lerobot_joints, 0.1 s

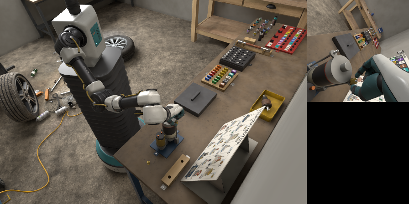R joints 45 32 72 70 -98 -81, 577 -357 203, 31 7 -95, 16 98 12, 9, tips 15 30 124, 16 64 126, 7 43 74, -10 41 66, -21 39 59. Torso joints 441. Base. Camera 684 -927 970, -23 64 -73, 97 24 -10
{"j1.pos": 44.8, "j2.pos": 32.4, "j3.pos": 72.2, "j4.pos": 70.5, "j5.pos": -98.0, "j6.pos": -81.4, "grip.pos": 9, "thumb_x.pos": 14.8, "thumb_y.pos": 29.7, "thumb_z.pos": 124.4, "index_x.pos": 15.6, "index_y.pos": 63.8, "index_z.pos": 125.9, "middle_x.pos": 6.7, "middle_y.pos": 43.1, "middle_z.pos": 73.7, "ring_x.pos": -10.0, "ring_y.pos": 40.5, "ring_z.pos": 65.9, "little_x.pos": -21.4, "little_y.pos": 38.8, "little_z.pos": 59.5, "t1.pos": 440.7, "forward.pos": 0.0, "left.pos": 0.0, "turn_left.pos": 0.0}

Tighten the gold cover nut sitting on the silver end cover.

{"j1.pos": 44.9, "j2.pos": 32.3, "j3.pos": 72.2, "j4.pos": 70.1, "j5.pos": -98.0, "j6.pos": -81.0, "grip.pos": 7, "thumb_x.pos": 14.9, "thumb_y.pos": 32.2, "thumb_z.pos": 124.4, "index_x.pos": 15.6, "index_y.pos": 60.2, "index_z.pos": 125.9, "middle_x.pos": 6.6, "middle_y.pos": 43.2, "middle_z.pos": 73.9, "ring_x.pos": -10.1, "ring_y.pos": 40.5, "ring_z.pos": 65.8, "little_x.pos": -20.6, "little_y.pos": 39.0, "little_z.pos": 59.0, "t1.pos": 440.8, "forward.pos": 0.0, "left.pos": 0.0, "turn_left.pos": 0.0}
